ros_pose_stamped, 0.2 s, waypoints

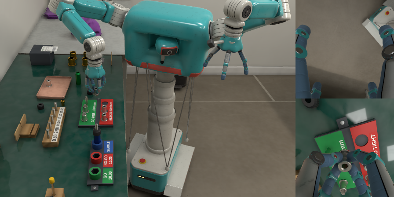R 452 -207 87, 0 -1 -100, 63 78 0, 14, tips 0 -14 122, 14 0 123, 0 13 122, -13 0 122. L 479 328 321, 0 0 -100, 0 -100 0, 126, tips 0 73 123, 73 0 123, 0 -73 123, -73 0 123. Base. Camera 1538 348 820, -81 -23 -54, -31 95 5
right_pose: {position: {x: 0.4516, y: -0.2071, z: 0.0872}, orientation: {x: 0.335, y: 0.942, z: -0.003, w: 0.003}}
right_gripper: {position: 0.0135}
right_thumb: {thumb_x: 0.0000, thumb_y: -0.0136, thumb_z: 0.1221}
right_index: {index_x: 0.0135, index_y: 0.0000, index_z: 0.1226}
right_middle: {middle_x: 0.0000, middle_y: 0.0133, middle_z: 0.1223}
right_ring: {ring_x: -0.0133, ring_y: 0.0000, ring_z: 0.1221}
left_pose: {position: {x: 0.4786, y: 0.3281, z: 0.3210}, orientation: {x: 1.000, y: 0.000, z: -0.001, w: 0.000}}
left_gripper: {position: 0.1261}
left_thumb: {thumb_x: 0.0000, thumb_y: 0.0727, thumb_z: 0.1231}
left_index: {index_x: 0.0728, index_y: 0.0000, index_z: 0.1231}
left_middle: {middle_x: 0.0000, middle_y: -0.0728, middle_z: 0.1231}
left_ring: {ring_x: -0.0728, ring_y: 0.0000, ring_z: 0.1231}
base: {forward: 0.0000, left: 0.0000, turn_left: 0.000}

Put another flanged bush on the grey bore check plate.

right_pose: {position: {x: 0.4395, y: -0.1796, z: 0.0708}, orientation: {x: 0.335, y: 0.942, z: -0.002, w: 0.003}}
right_gripper: {position: 0.0004}
right_thumb: {thumb_x: 0.0000, thumb_y: 0.0015, thumb_z: 0.1127}
right_index: {index_x: -0.0099, index_y: 0.0000, index_z: 0.1071}
right_middle: {middle_x: 0.0000, middle_y: -0.0091, middle_z: 0.1077}
right_ring: {ring_x: 0.0092, ring_y: 0.0000, ring_z: 0.1076}
left_pose: {position: {x: 0.4787, y: 0.3276, z: 0.3211}, orientation: {x: 1.000, y: 0.000, z: -0.001, w: 0.000}}
